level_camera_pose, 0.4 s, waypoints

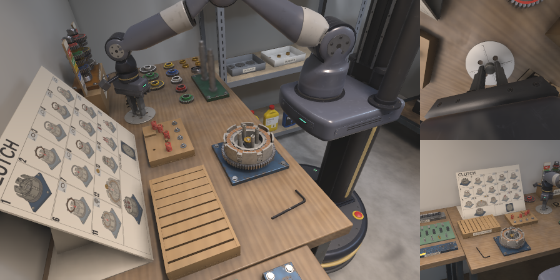R -287 445 740, 0 100 0, -91 0 41, 23. Base. Camera 1344, -5 63 78, 100 8 0
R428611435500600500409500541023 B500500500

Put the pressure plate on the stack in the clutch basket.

R446585422500600500409500541000
